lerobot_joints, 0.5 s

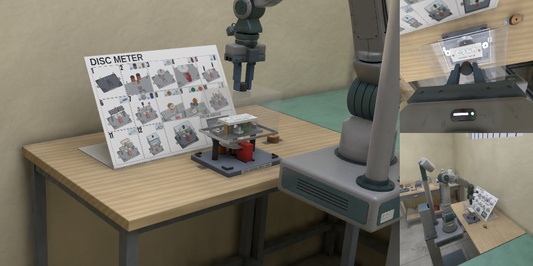R joints -94 13 -77 123 16 55 15, 395 155 233, 0 1 -100, -12 -99 -1, 29. Torso joints 557. Base. Camera -815 1323 631, 73 -61 -31, -63 -78 5
{"j1.pos": -94.1, "j2.pos": 12.9, "j3.pos": -76.8, "j4.pos": 122.6, "j5.pos": 16.0, "j6.pos": 55.0, "j7.pos": 15.4, "grip.pos": 26, "t1.pos": 556.6, "forward.pos": 0.0, "left.pos": 0.0, "turn_left.pos": 0.0}

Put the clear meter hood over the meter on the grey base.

{"j1.pos": -82.6, "j2.pos": 19.4, "j3.pos": -66.5, "j4.pos": 127.5, "j5.pos": 25.1, "j6.pos": 46.9, "j7.pos": 6.8, "grip.pos": 19, "t1.pos": 556.8, "forward.pos": 0.0, "left.pos": 0.0, "turn_left.pos": 0.0}
